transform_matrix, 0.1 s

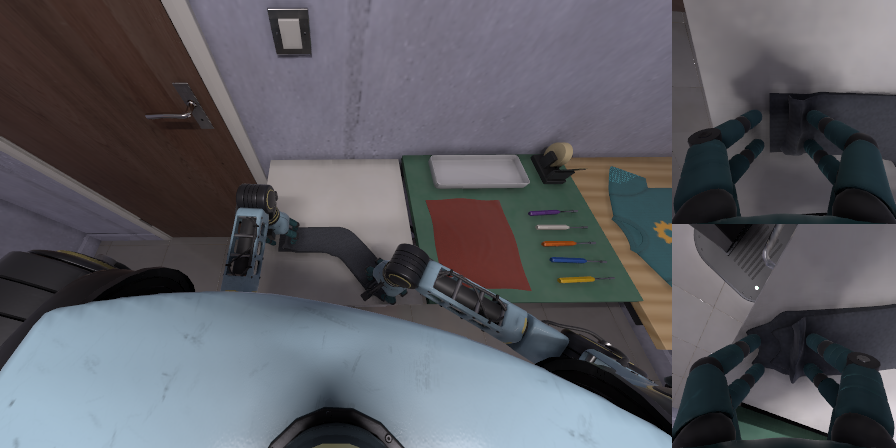R 266 -90 150, 4 4 -100, 68 73 6, 46, tips 19 -31 131, 19 31 131, -19 30 131, -19 -30 131. L 347 232 147, 1 -6 -100, 25 -97 6, 46, tips 18 31 131, 19 -31 131, -19 -31 131, -19 31 131. Base. Camera 112 12 798, 43 9 -90, 21 -98 0
right matrix: -0.730 0.682 0.044 0.266 0.683 0.729 0.040 -0.090 -0.005 0.059 -0.998 0.150; gripper: 0.046; thumb: 0.019 -0.031 0.131; index: 0.019 0.031 0.131; middle: -0.019 0.030 0.131; ring: -0.019 -0.030 0.131
left matrix: 0.969 0.246 0.013 0.347 0.246 -0.967 -0.061 0.232 -0.002 0.062 -0.998 0.147; gripper: 0.046; thumb: 0.018 0.031 0.131; index: 0.019 -0.031 0.131; middle: -0.019 -0.031 0.131; ring: -0.019 0.031 0.131
base: 0.000 0.000 0.000

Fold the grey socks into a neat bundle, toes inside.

right matrix: -0.730 0.682 0.042 0.266 0.683 0.729 0.038 -0.090 -0.005 0.057 -0.998 0.140; gripper: 0.047; thumb: 0.019 -0.032 0.131; index: 0.019 0.032 0.131; middle: -0.019 0.031 0.131; ring: -0.019 -0.031 0.131
left matrix: 0.969 0.245 0.012 0.348 0.245 -0.968 -0.059 0.233 -0.002 0.060 -0.998 0.139; ring: -0.019 0.032 0.131
